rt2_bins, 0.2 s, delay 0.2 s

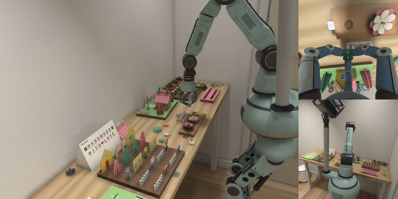R 353 106 70, 0 0 -100, 57 82 0, 26, tips 0 -22 132, 18 10 132, -18 10 132. Base. Camera -3 1241 616, 43 -81 -39, -89 -45 -5

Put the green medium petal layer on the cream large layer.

0 120 150 128 128 128 132 213 128 128 128 128 128 128 128 128 128 128 128 128
